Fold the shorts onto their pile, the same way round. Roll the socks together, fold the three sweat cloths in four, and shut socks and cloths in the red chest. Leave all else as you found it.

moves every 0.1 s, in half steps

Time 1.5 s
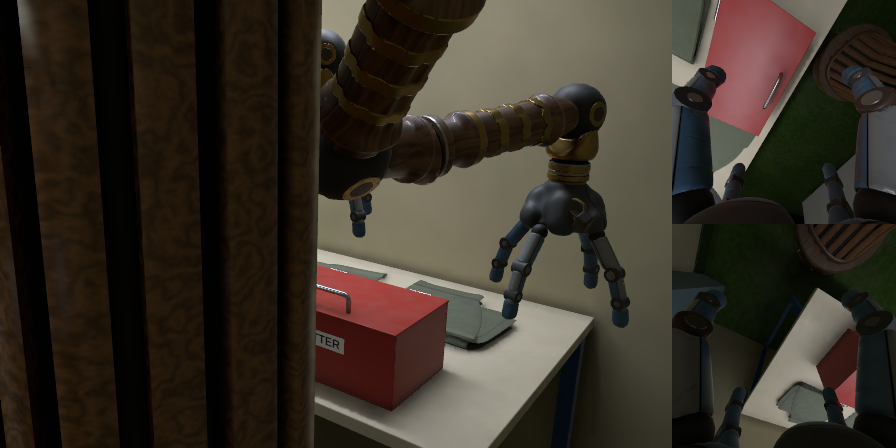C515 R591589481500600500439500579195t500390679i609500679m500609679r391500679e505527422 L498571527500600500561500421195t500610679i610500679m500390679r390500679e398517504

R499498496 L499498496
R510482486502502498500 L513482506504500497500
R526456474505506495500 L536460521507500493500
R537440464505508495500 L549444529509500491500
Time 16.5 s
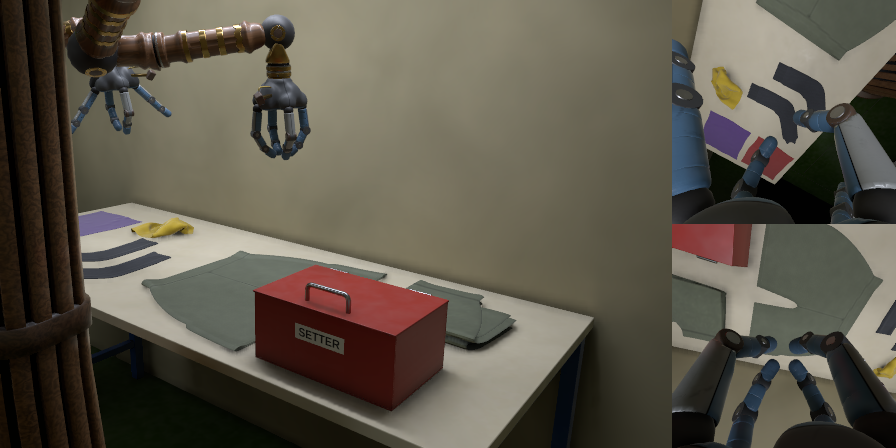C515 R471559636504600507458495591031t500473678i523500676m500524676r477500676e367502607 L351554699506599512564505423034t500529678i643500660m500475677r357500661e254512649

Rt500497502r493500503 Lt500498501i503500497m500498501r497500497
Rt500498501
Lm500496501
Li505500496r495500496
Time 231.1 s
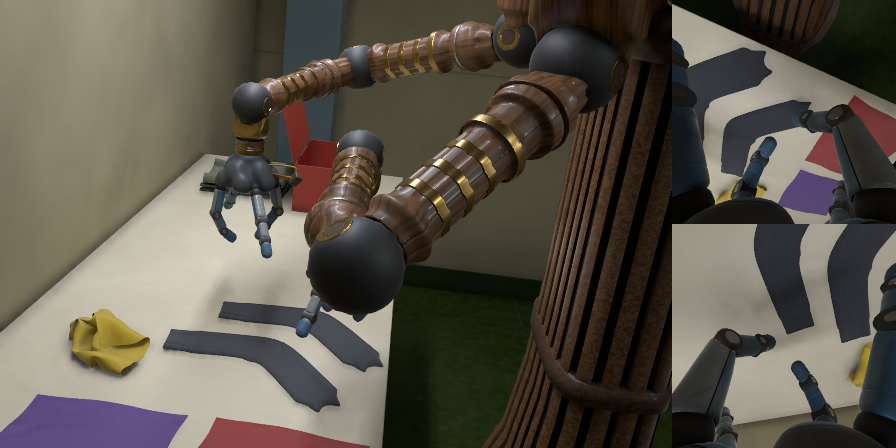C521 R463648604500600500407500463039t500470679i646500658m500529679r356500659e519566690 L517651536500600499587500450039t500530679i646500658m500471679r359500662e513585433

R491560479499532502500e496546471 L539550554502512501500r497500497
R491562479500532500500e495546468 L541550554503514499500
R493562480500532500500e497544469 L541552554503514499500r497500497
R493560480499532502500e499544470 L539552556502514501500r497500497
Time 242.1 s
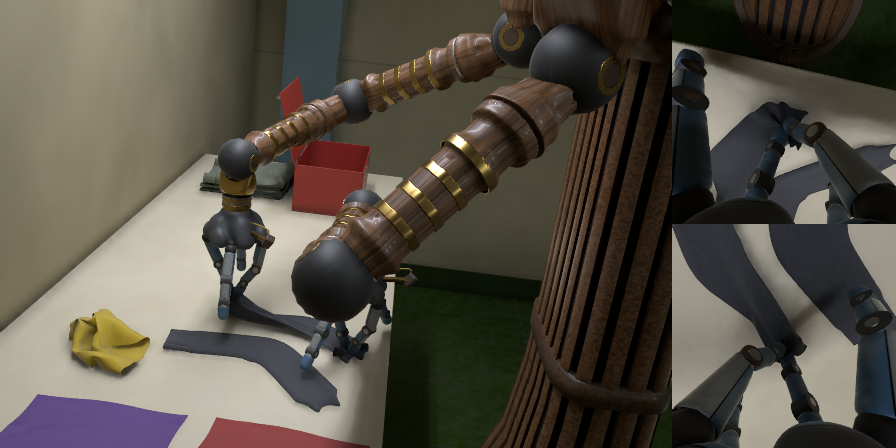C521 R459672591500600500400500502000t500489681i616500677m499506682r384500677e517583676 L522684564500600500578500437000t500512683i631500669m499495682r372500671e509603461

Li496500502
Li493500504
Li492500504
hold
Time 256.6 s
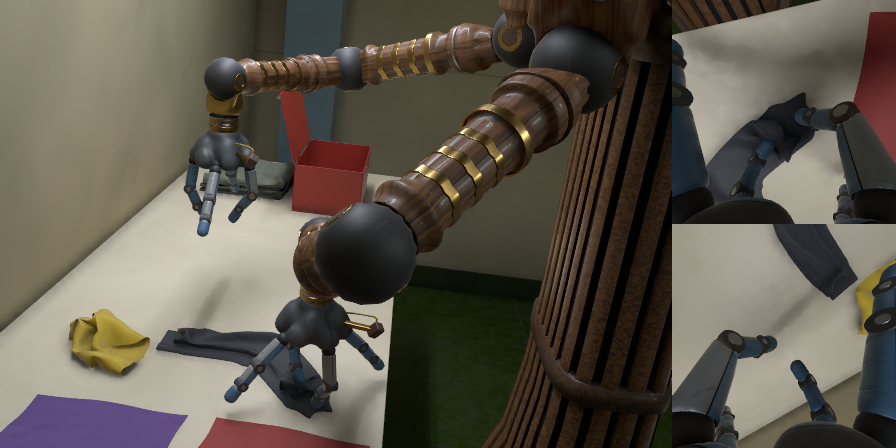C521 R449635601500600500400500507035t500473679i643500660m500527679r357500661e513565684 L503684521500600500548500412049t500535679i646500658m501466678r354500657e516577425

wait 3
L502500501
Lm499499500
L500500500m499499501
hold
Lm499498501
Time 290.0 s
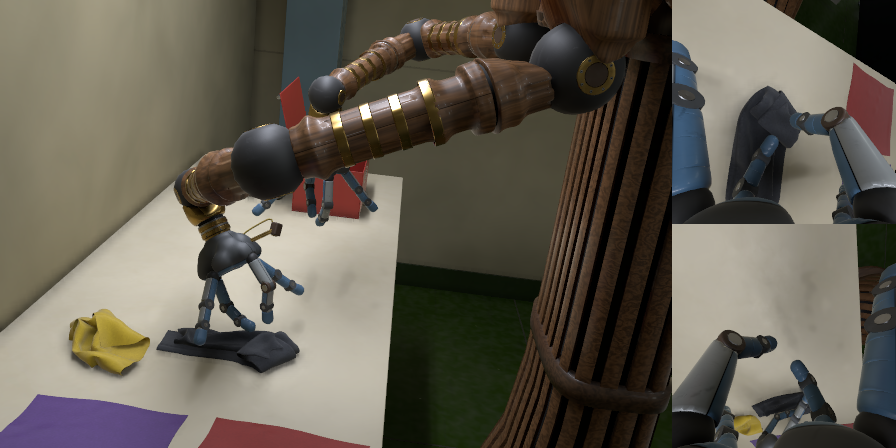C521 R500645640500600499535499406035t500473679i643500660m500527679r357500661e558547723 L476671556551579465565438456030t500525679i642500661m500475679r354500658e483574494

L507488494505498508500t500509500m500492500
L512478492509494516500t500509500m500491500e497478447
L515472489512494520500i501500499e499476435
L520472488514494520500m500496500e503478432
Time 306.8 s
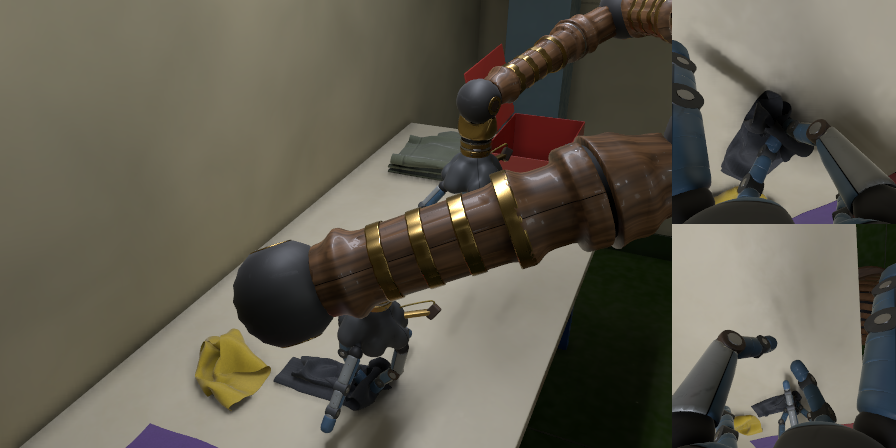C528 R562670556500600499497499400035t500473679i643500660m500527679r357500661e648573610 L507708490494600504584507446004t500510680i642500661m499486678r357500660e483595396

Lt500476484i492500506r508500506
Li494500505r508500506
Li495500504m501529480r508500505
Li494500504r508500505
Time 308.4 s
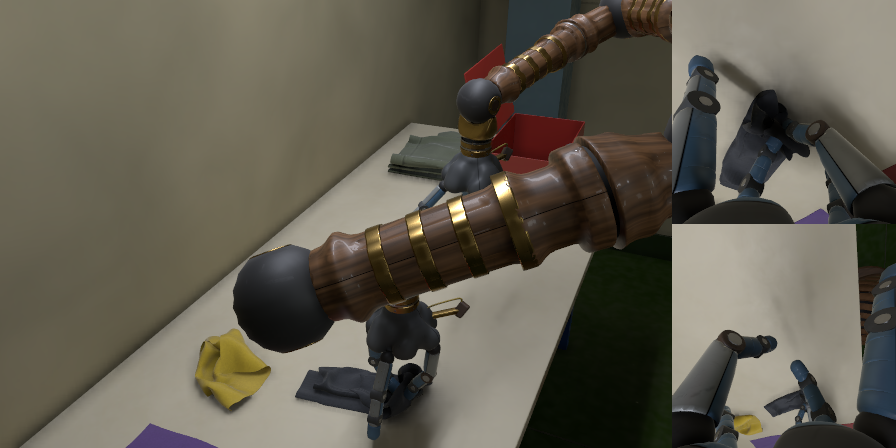C528 R562670556500600499497499400035t500473679i643500660m500527679r357500661e648572610 L523706482503600498586496449002t500509680i624500674m499487678r384500677e484596394

L549500473496500494500
L541498475494498494500
L530494483494500488500e500500504
L514490492492500484500
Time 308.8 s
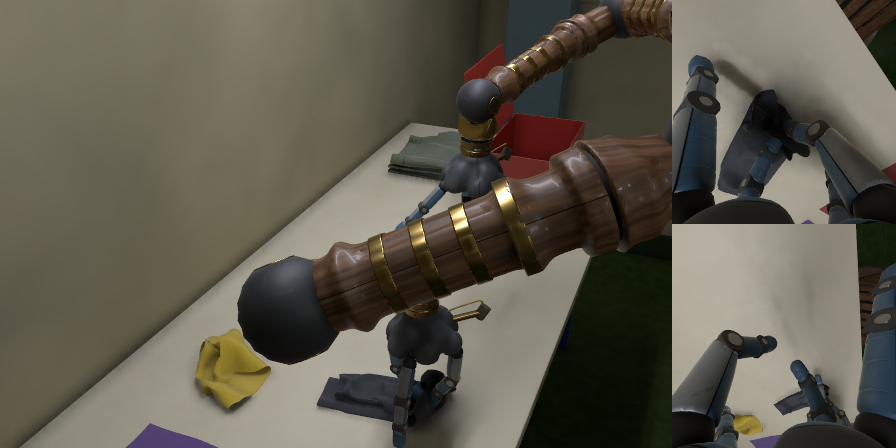C528 R562670556500600499497499400035t500473679i643500660m500527679r357500661e648572610 L532706477509599495585489449002t500509680i624500674m499487678r384500677e484598393

L500486500490498484500
L494486502490498482500
L492486502492498482500
L490488502490498482500
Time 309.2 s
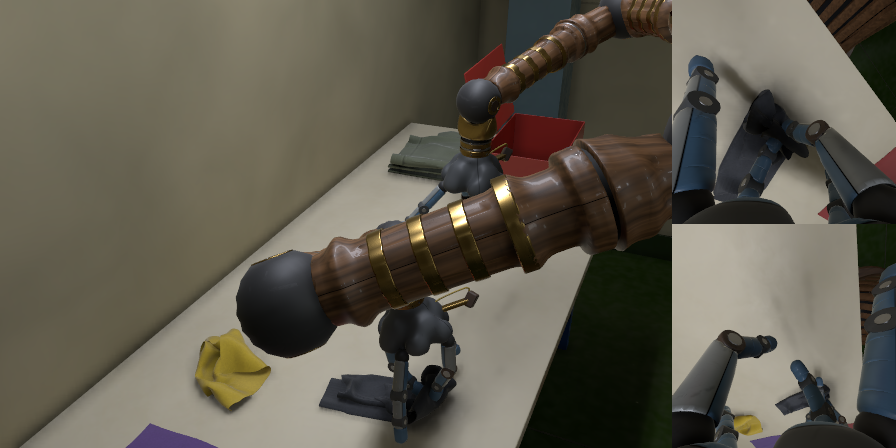C528 R562670556500600499497499400035t500473679i643500660m500527679r357500661e648572610 L532703478522597488584475452002t500509680i624500674m499487678r384500677e484597394

L486490504489496480500
L484494506487496478500
L482494508487496478500
L484494508487496478500
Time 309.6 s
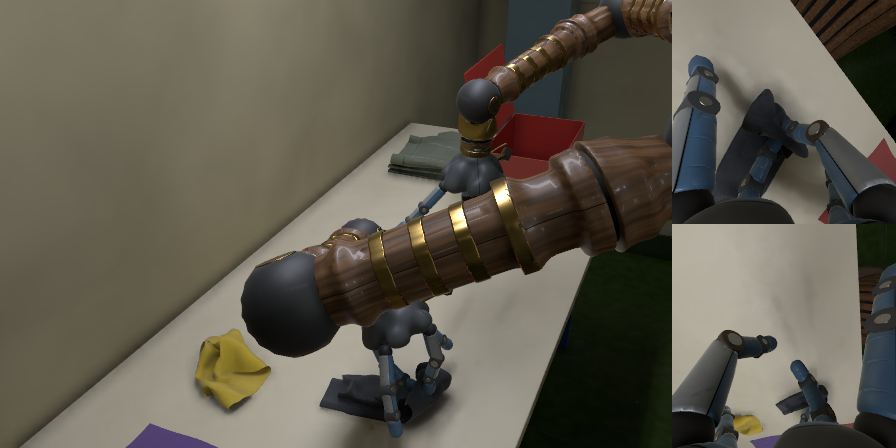C528 R562670556500600500497500400035t500473679i643500660m500527679r357500661e648572610 L529701479537591480580458457002t500509680i624500674m499487678r384500677e485600397

L484494506487494478500e507512526
L482498506489494476500e509516530
L476504509489496476500
L474510511489496478500
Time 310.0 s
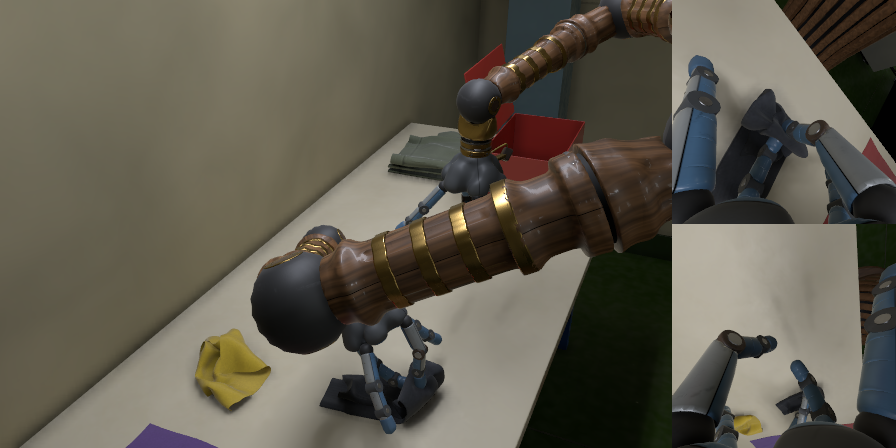C528 R562670556500600500497500400035t500473679i643500660m500527679r357500661e648572610 L525700481553580474572441464002t500509680i624500674m499487677r384500677e487603403

L474512513489496478500
L474512511489496478500
L474512511489496478500
L480508507492496482500
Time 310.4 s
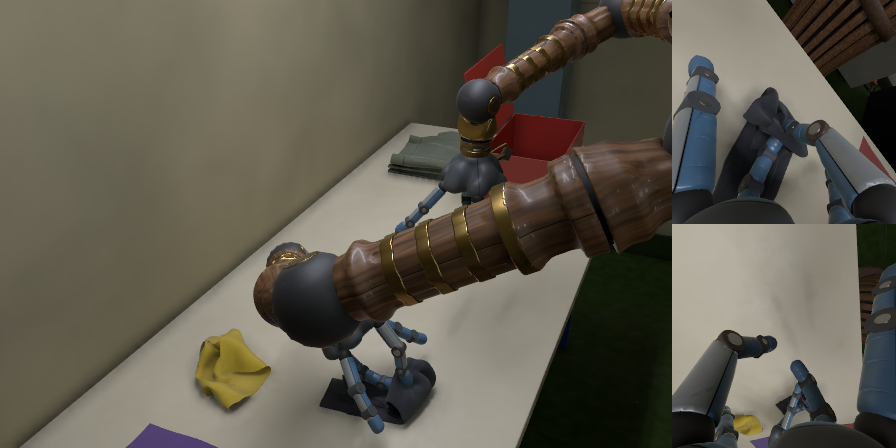C528 R562670556500600500497500400035t500473679i643500660m500527679r357500661e648572610 L519703484568567470561426472002t500509680i624500674m499488677r384500677e492609413

hold
hold
L502500496
hold
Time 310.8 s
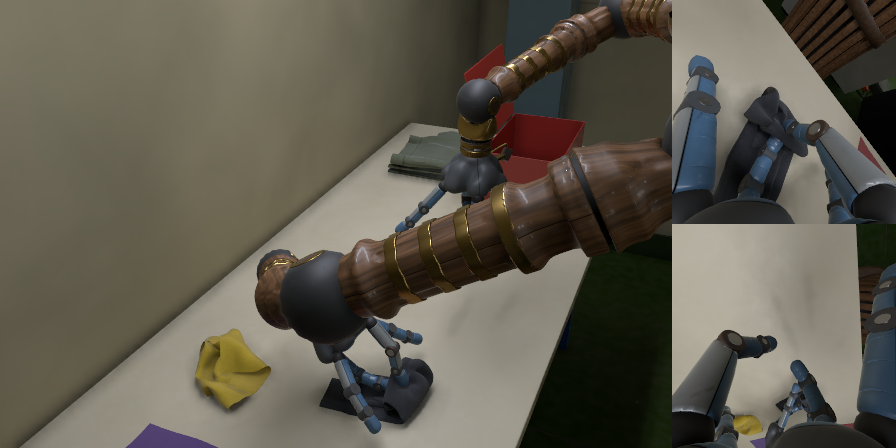C528 R562670556500600500497500400035t500473679i643500660m500527679r357500661e648572610 L518703484570564469559423474002t500509680i624500674m499488677r384500677e493610416

hold
hold
L496500500
L492502502
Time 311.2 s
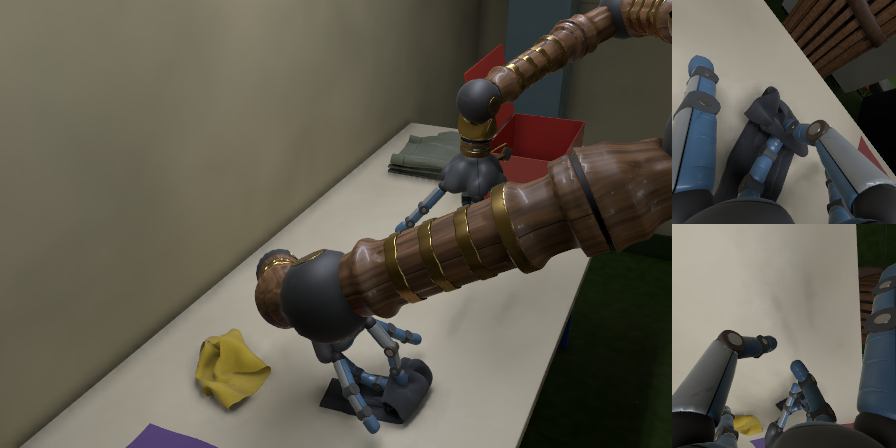C528 R562670556500600499497499400035t500473679i643500660m500527679r357500661e648572610 L517703485570564469559424474002t500509680i624500674m499488677r384500677e493610416

L494502500
hold
hold
L498492498t500477485
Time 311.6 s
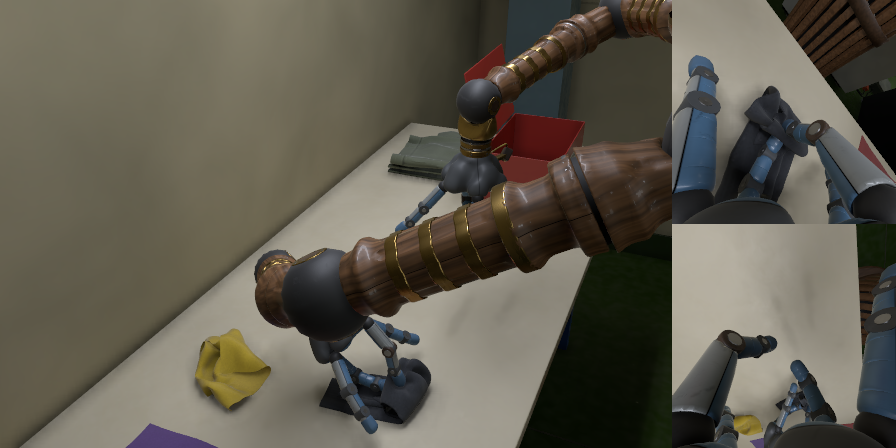C528 R562670556500600499497499400035t500473679i643500660m500527679r357500661e648572610 L517704485570564469559424474002t500509680i624500674m499488677r384500677e493610417

L496486500t500485489i510500494m501519487r492500496
L496482500500500504500t500504497i517500488m501502496r483500491
L494480500504500508500t500512498i514500490m501489501r473500483e486478496
L480472507508500518500t500515500i516500487m501486503r477500484
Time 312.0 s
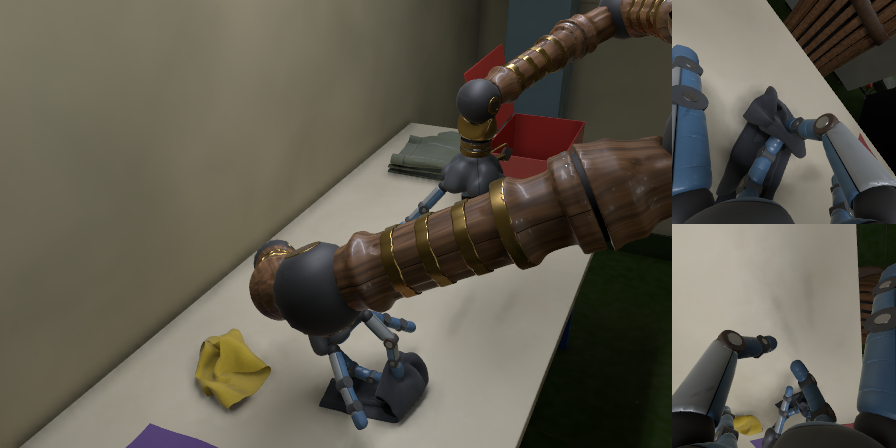C528 R562670556500600499497499400035t500473679i643500660m500527679r357500661e648572610 L515700486567568471563427473013t500517678i637500665m500484676r364500666e491607415

L468466511511500526500t500514501m501485504
L478476509508500518500t500506501m500493502r493500494
L494490500504500506500t500501500m500498500
Lt500498500m500501500
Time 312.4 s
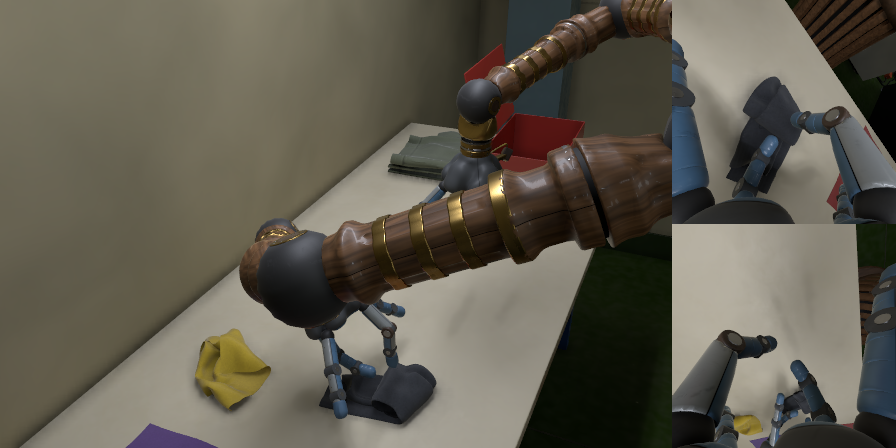C528 R562670556500600499497499400035t500473679i643500660m500527679r357500661e648572610 L511696488559577474570436469033t500526679i646500658m500474679r354500658e488601412

hold
Lm500501500
hold
L504496496502500504500t500504500m500496500
L510486494506500514500t500510500m500491500
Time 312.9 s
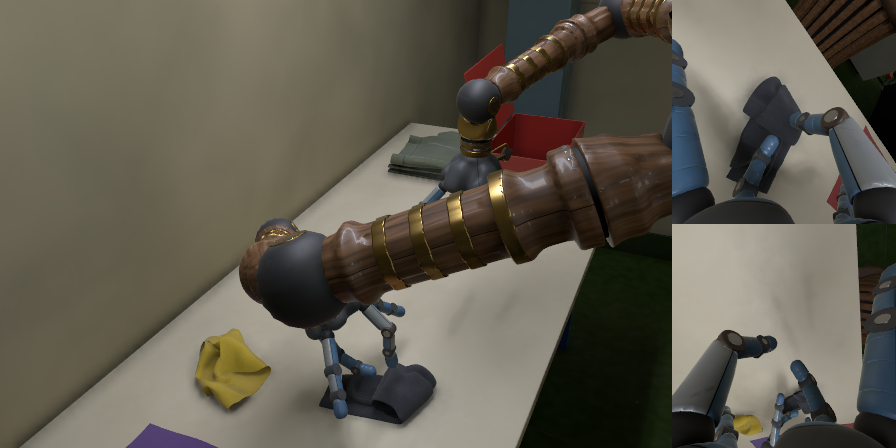C528 R562670556500600499497499400035t500473679i643500660m500527679r357500661e648572610 L511696488558577474571437469031t500526679i646500658m500474679r354500657e487601411

L516474490511502522500t500512500m500488500
L518470488511502524500m500491500
L520470489511502524500t500504500e483464468
L520470489513502524500e483460472
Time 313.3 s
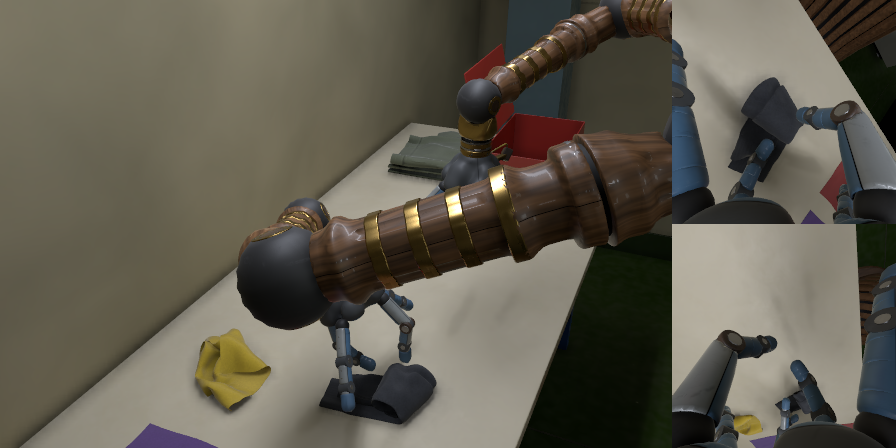C528 R562670556500600499497499400035t500473679i643500660m500527679r357500661e648572610 L514691486543588480580453464054t500537679i646500658m500464679r354500657e483593402

L518476490513502524500
L514492490513502526500
L514504492515502528500
L514508492515502530500
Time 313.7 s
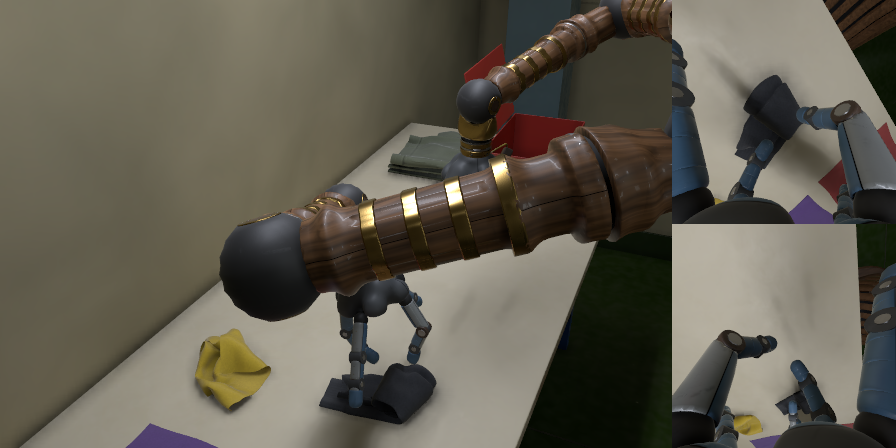C528 R562670556500600499497499400035t500473679i643500660m500527679r357500661e648573610 L517689485523597489587474459055t500537679i646500657m500463679r354500657e481587396

L514510490515504530500
L514510492515504530500e496486498
L514508492513502526500e498492502
L508502494508500514500e500498500
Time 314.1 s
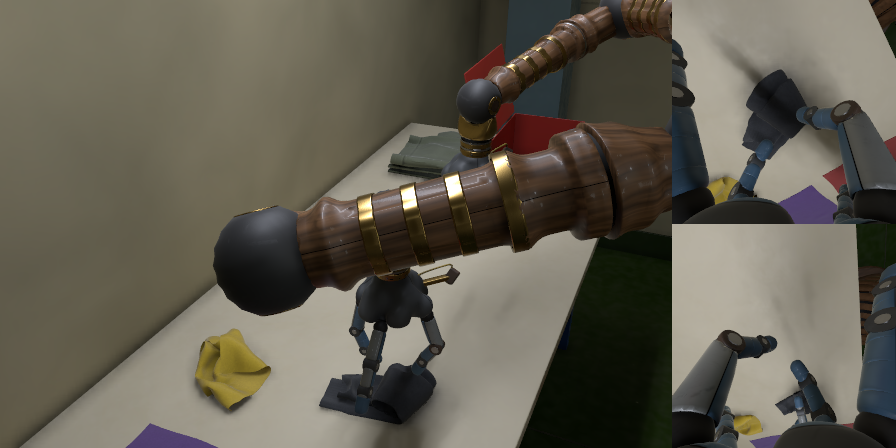C528 R562670556500600499497499400035t500473679i643500660m500527679r357500661e648573610 L519692484502600499589498455055t500537679i646500657m500463679r354500657e480585395

hold
L500500498500500500500
hold
L504506496t500504500m500496500
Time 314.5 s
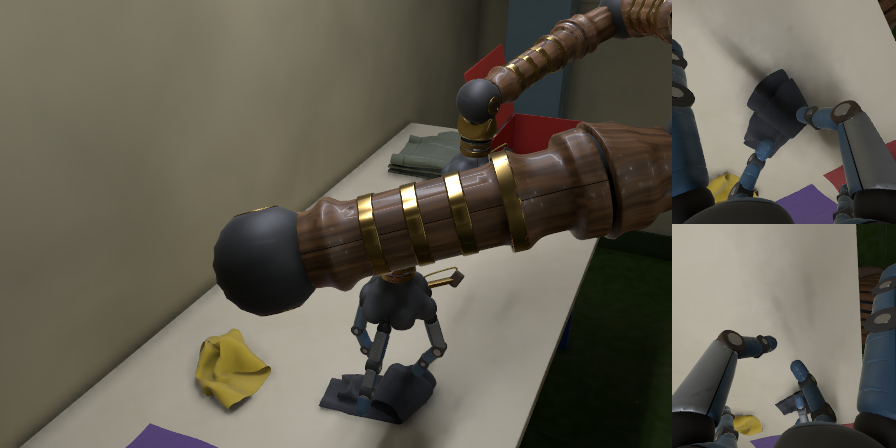C528 R562670556500600499497499400035t500473679i643500660m500527679r357500661e648573610 L519692484500600500589500455055t500537679i646500657m500463679r354500657e480584395

L514524492502500504500m500495500
L520542489504500508500m500496500
L524550487506500510500
L520548487504500510500e510532506
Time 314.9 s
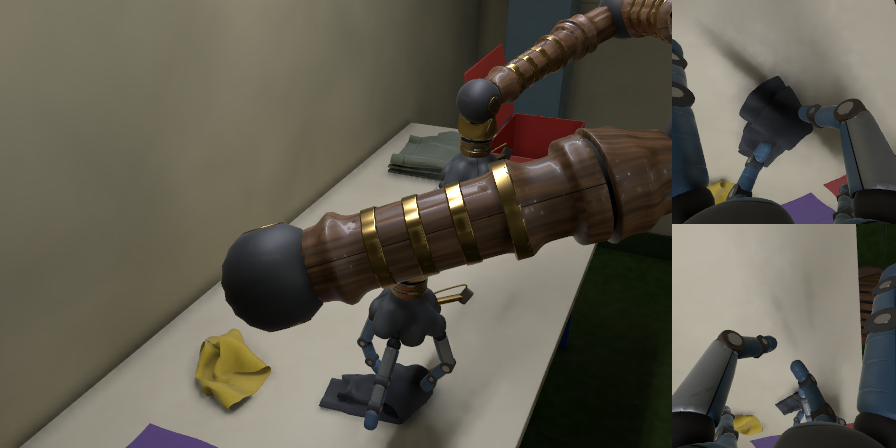C528 R562670556500600499497499400035t500473679i643500660m500527679r357500661e648573610 L522700483495600502589505456063t500541679i646500657m500459679r354500657e482591395

L512536492e506520508
L504526498e504514504
L502524498e506516504
L502520498e504512502
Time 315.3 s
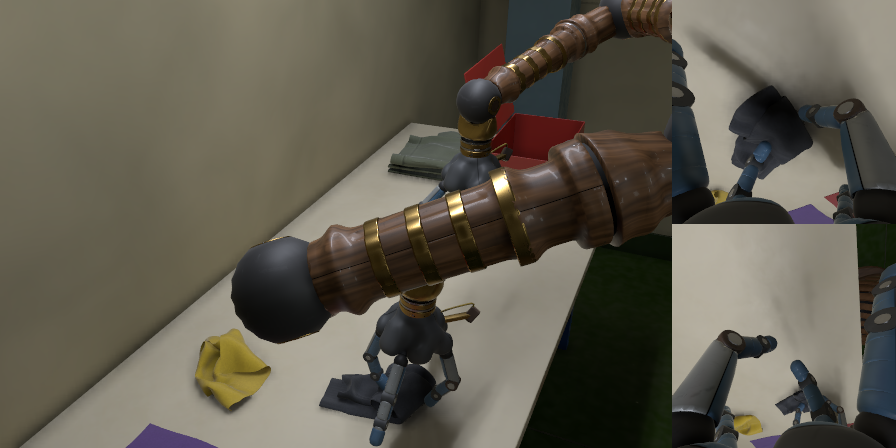C528 R562670556500600499497499400035t500473679i643500660m500527679r357500661e648572610 L523707482493600503589508456063t500541679i646500657m500459679r354500657e483595396

L502510496
L500504496
Lm501499501
hold
Lm501498501
Lt500499500m501499501
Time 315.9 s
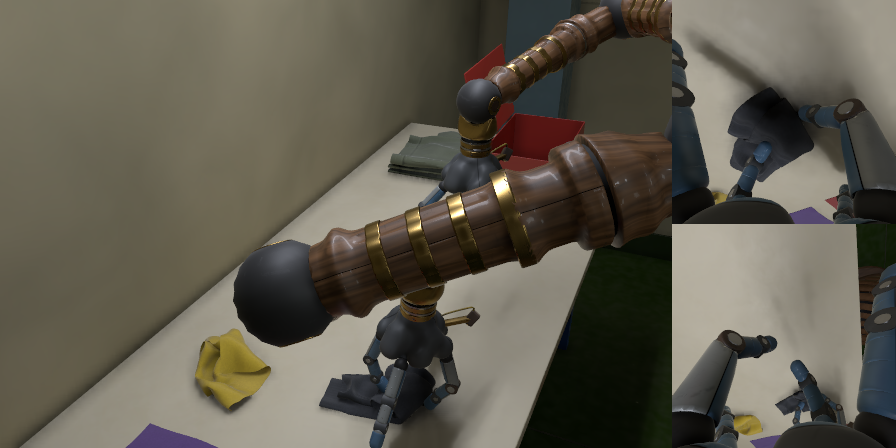C528 R562670556500600499497499400035t500473679i643500660m500527679r357500661e648573610 L523708482492600503589508456062t500541679i646500657m500459678r354500657e483595396

L500502498t500495500m500503501
L498502500
L496502500t500495500m500503501
L496502500t500495500m501504501
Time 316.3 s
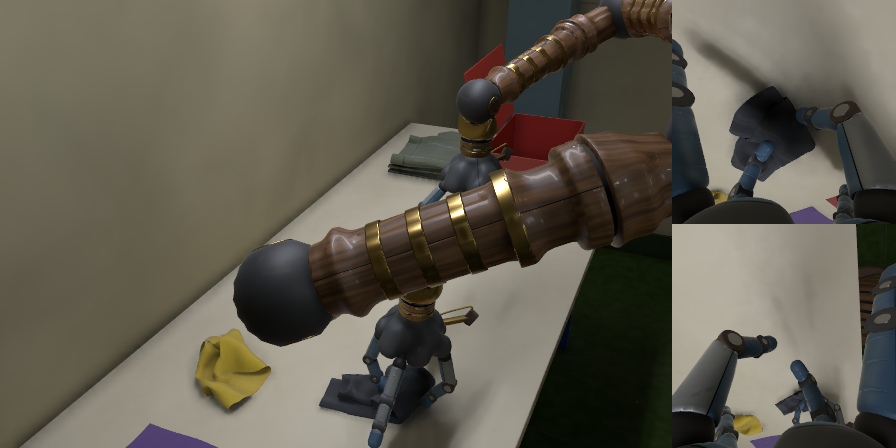C528 R562670556500600499497499400035t500473679i643500660m500527679r357500661e648573610 L522708483492600503589508456053t500536679i646500657m499463678r354500657e483595396

L494502500t500495500m501504501
L494502500t500495500m501504501
L494502500t500495500m501504501
L496502500t500495500m501504501
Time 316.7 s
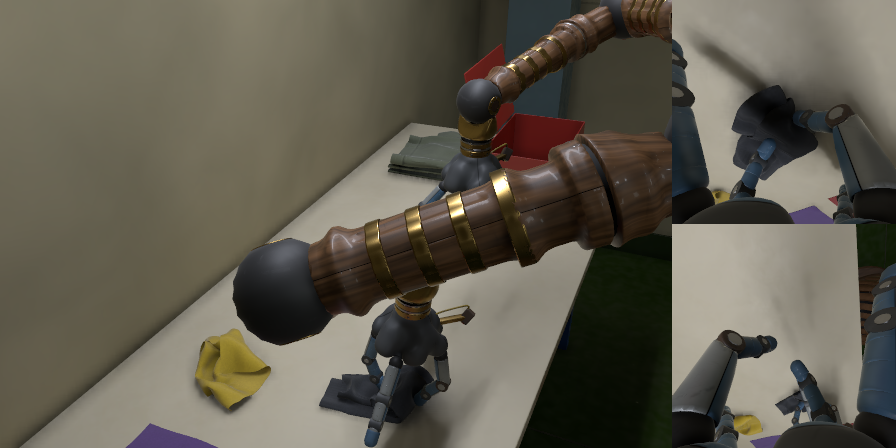C528 R562670556500600499497499400035t500473679i643500660m500527679r357500661e648573610 L521708483492600503589508456041t500530679i646500657m499469678r354500657e483595396

L496502500t500495500m501503501
L494502500t500495500m501504501
L494502498t500494500m501504501
L496502498t500494500m501503501
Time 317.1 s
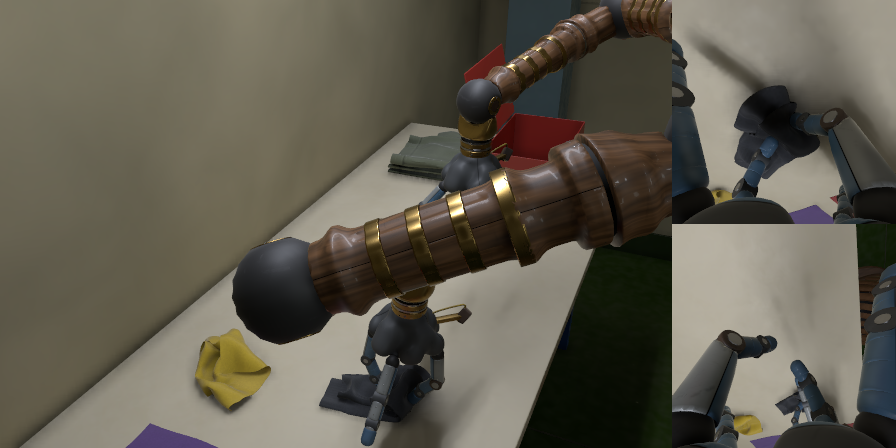C528 R562670556500600499497499400035t500473679i643500660m500527679r357500661e648573610 L520708484492600503589508456029t500524679i646500657m500475678r354500657e483595396

L496502500t500494500m500503501
L496502500t500493499m500504500
L494502500t500493499
L494502500t500493499m501504501
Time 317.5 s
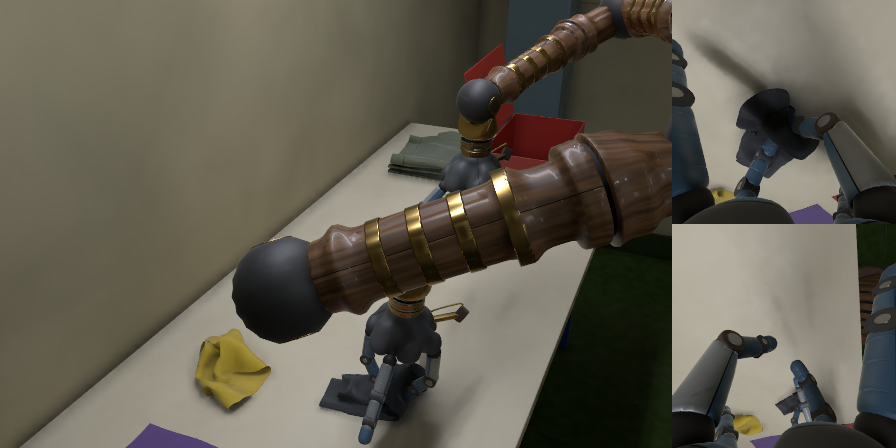C528 R562670556500600499497499400035t500473679i643500660m500527679r357500661e648573610 L519708484493600503589508455019t500517679i646500657m499479678r354500657e483594396

L494502500t500494499
L494502500t500494500m501503501
L494502500m501504500
L494502500t500499499m501505500e498494504
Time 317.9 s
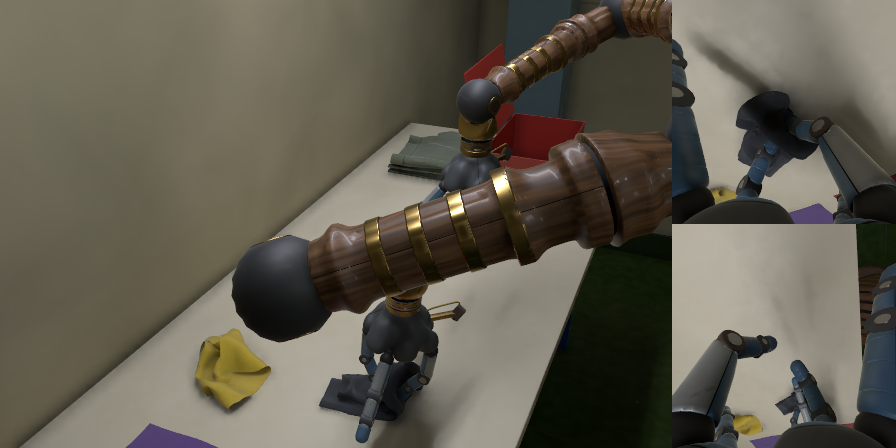C528 R562670556500600499497499400035t500473679i643500660m500527679r357500661e648573610 L518707485493600503589508456013t500514681i646500657m499482679r354500657e483594397

L494504498t500495497m501503499
Lt500486492i496500504m501514492r505500504
Lt500477487i493500506m501524484r507500506
Lt500475485i493500506m501529480r508500506
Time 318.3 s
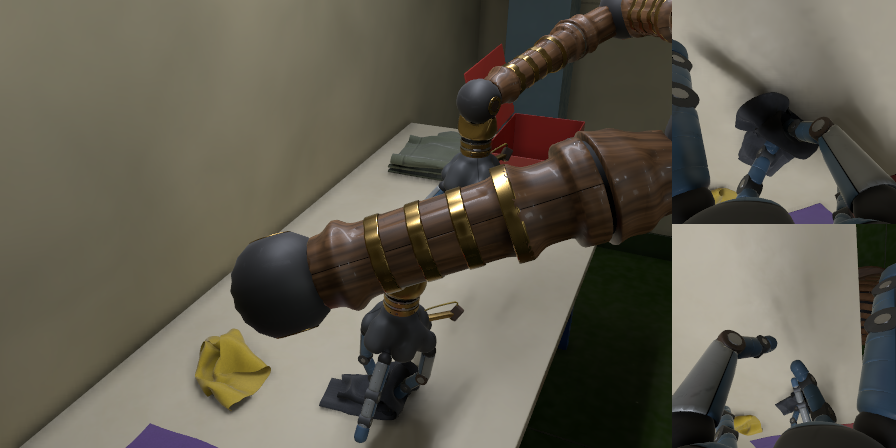C528 R562670556500600499497499400035t500473679i643500660m500527679r357500661e648573610 L517708485493600503589508456007t500511679i642500661m499484678r359500661e483593397

Li492500506m501528481r508500506
Li492500506r508500506
Li492500506r508500505
Li492500505r508500505
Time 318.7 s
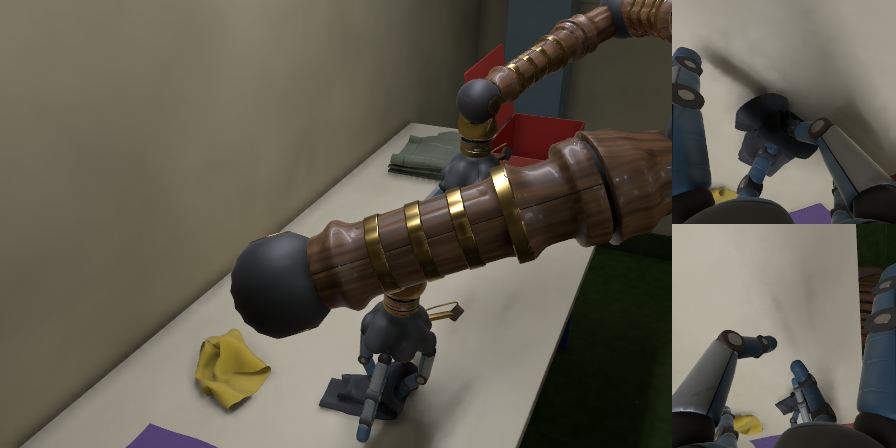C528 R562670556500600499497499400035t500473679i643500660m500527679r357500661e648572610 L517708485493600503589508455007t500511679i633500668m499485677r368500668e483593397

Li492500505r508500505
Li492500505r508500505
Li492500505r508500505
L498496498498500492500i493500504r509500504
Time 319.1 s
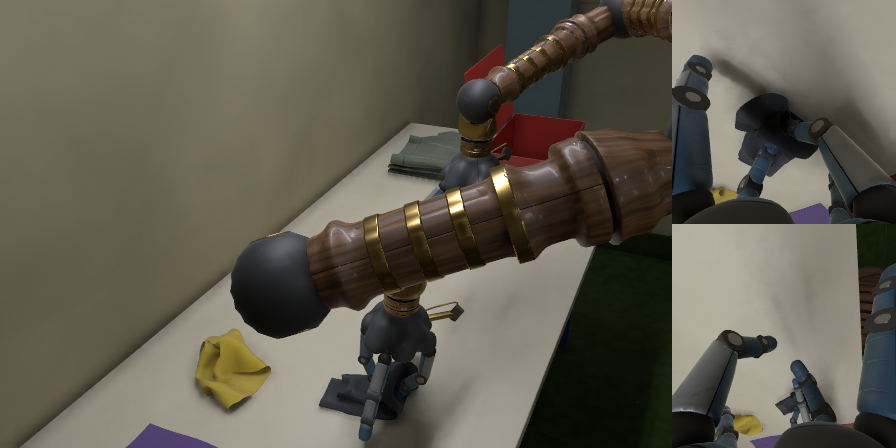C528 R562670556500600499497499400035t500473679i643500660m500527679r357500661e648572610 L517708485494600503589507455006t500511679i623500674m499485677r377500674e483593397

L492490500492500482500i496500502r508500504
L490486502489498478500
L490482504489498476500i498500500
L490482502489498476500i498500501
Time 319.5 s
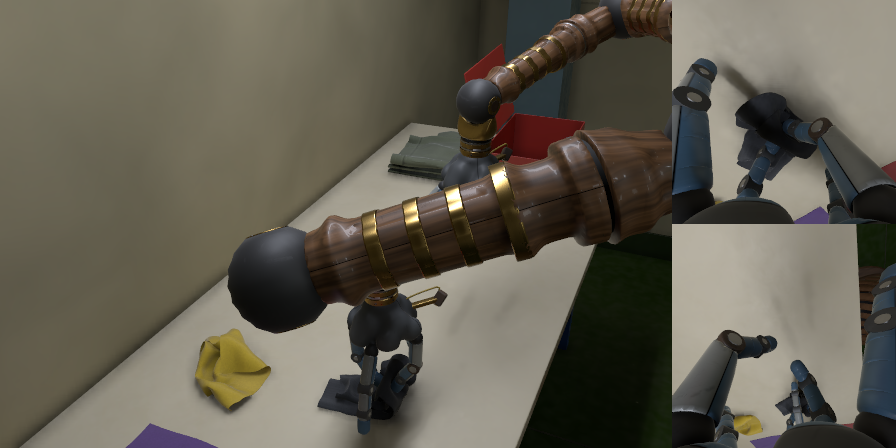C528 R562670556500600499497499400035t500473679i643500660m500527679r357500661e648572610 L515704486510599495589489456006t500511679i619500676m499485677r384500677e482592397

L490482502489498478500i497500501e498494516
L488484504487498476500i497500501
L482486504487496472500
L480490507487494472500
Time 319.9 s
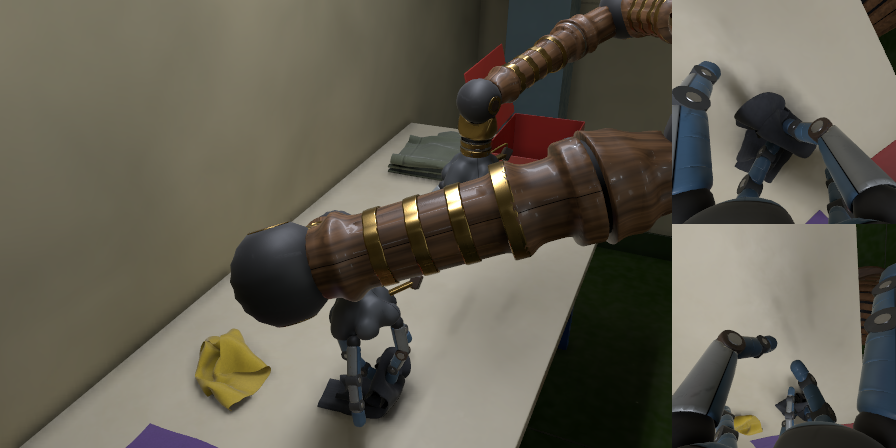C528 R562670556500600500497499400035t500473679i643500660m500527679r357500661e648573610 L512701487529595487586468461006t500511679i616500677m499486677r384500677e483592400

L480492507487494472500
L482492506487494472500
L480490507489494472500
L480498505491494476500m501526483e513520538
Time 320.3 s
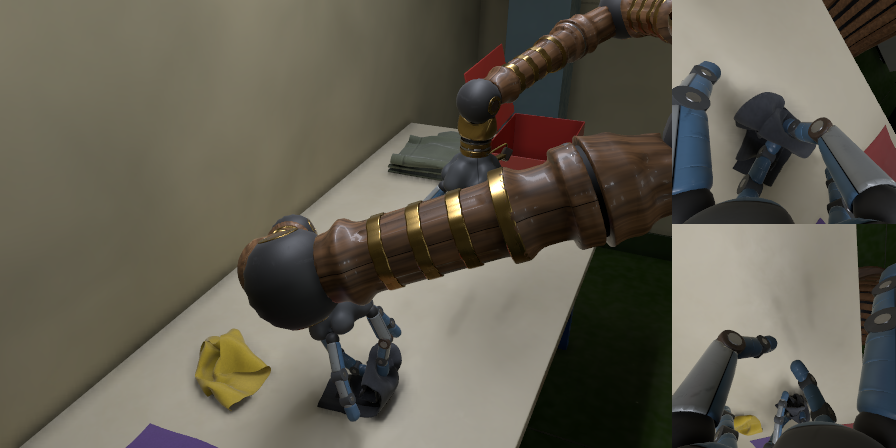C528 R562670556500600500497500400035t500473679i643500660m500527679r357500661e648573610 L509699489549585481579447468006t500511679i616500677m499486676r384500677e485597406

L478506507491494480500
L476510507493492480500
L474510507493492480500
L474510505494492482500
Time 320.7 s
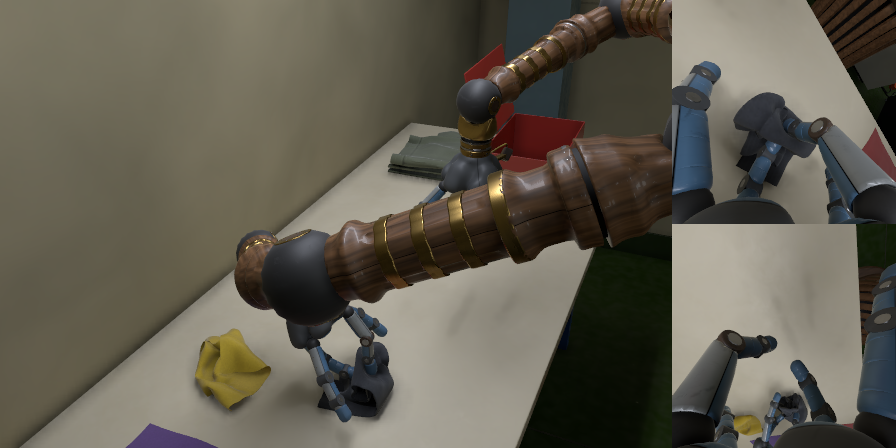C528 R562670556500600500497500400035t500473679i643500660m500527679r357500661e648573610 L503701491563575479571434476005t500512679i616500677m499486676r384500677e488602414

L476510507494492482500
L476510507494492482500
L476510507494492482500
L486506502496494490500
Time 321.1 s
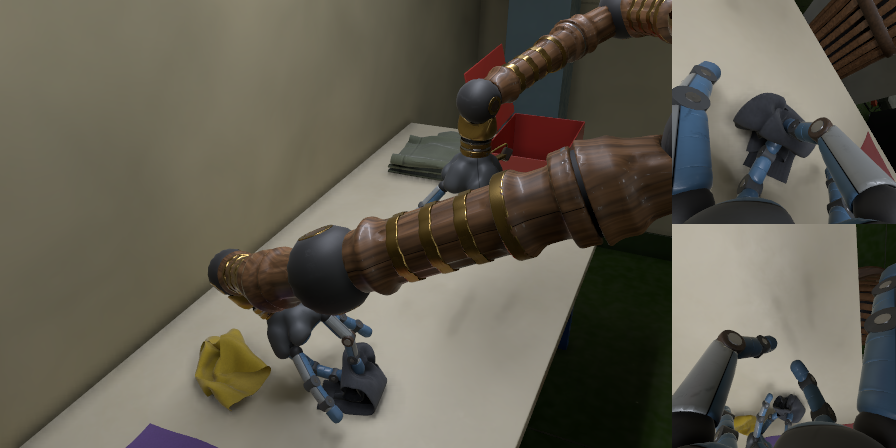C528 R562670556500600500497500400035t500473679i643500660m500527679r357500661e648572610 L498703493574564481562424483005t500512679i616500677m499486676r384500677e495608426

L498502500498498498500
hold
hold
hold
